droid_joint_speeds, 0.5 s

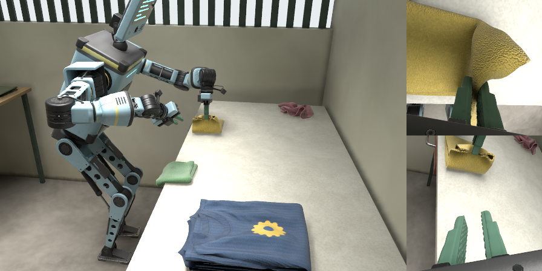R joints 120 89 -96 125 124 -38 -89, 451 -275 979, 39 74 -55, 81 0 58, 20. L joints 94 13 -58 86 69 -97 62, 543 2 892, 2 -28 -96, -1 -96 28, 8. Torso joints 384. Base. Camera 722 -1649 1540, -11 90 -41, 99 12 0

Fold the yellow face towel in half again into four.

[0.00, 0.00, 0.00, 0.00, 0.00, 0.00, 0.00, 0.82, -0.31, 0.36, 0.32, 0.22, 0.25, 0.28, -0.29, 0.96, 0.000, 0.000, 0.000, 0.000]
